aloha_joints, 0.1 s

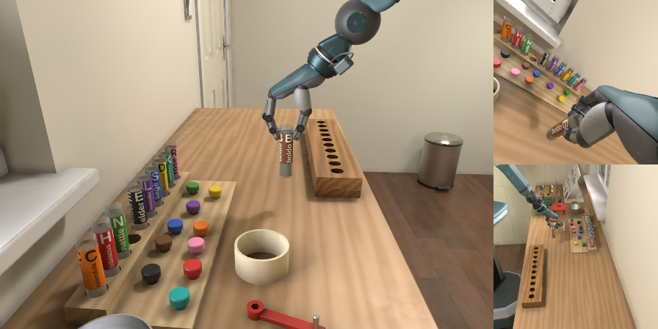R joints -10 18 127 -2 0, 539 103 166, 1 0 -100, 98 18 1, 19, tips 15 29 124, 24 63 125, 6 64 125. Torso joints 687. Base. Camera 257 750 394, 46 -80 -39, -87 -50 -1
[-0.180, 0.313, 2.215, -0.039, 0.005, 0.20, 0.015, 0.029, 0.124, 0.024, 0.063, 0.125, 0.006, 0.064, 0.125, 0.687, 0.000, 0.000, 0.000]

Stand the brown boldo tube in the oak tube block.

[-0.078, 0.240, 2.331, -0.073, -0.003, 0.05, 0.016, 0.046, 0.118, 0.023, 0.055, 0.123, 0.006, 0.056, 0.122, 0.687, 0.000, 0.000, 0.000]
